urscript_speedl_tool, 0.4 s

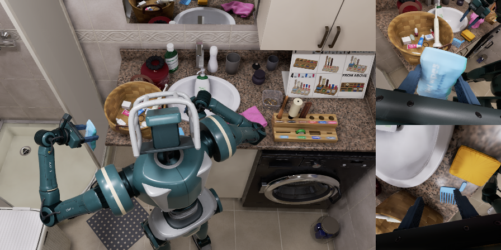R -15 1335 906, -29 94 18, 50 31 -81, 60. L -440 1195 736, 60 62 50, 64 0 -77, 61. Base. Camera 2327, -2 84 54, 100 2 0

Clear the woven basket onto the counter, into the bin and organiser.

speedl(in_tool([-0.026, 0.034, 0.009, -0.14, -0.16, 0.46]), a=5) # right
rq_move(117) # right
speedl(in_tool([0.000, 0.000, 0.000, 0.00, 0.00, 0.00]), a=5) # left
rq_move(118) # left
set_base([0.000, 0.000, 0.000])
